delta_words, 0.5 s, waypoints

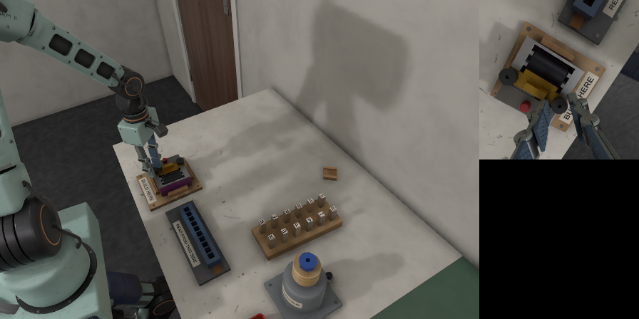R -296 690 671, -1 100 -2, -29 -2 -96, 29. Base. Camera 779, -4 71 70, 100 6 0

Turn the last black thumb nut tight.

R up 20 B500500500
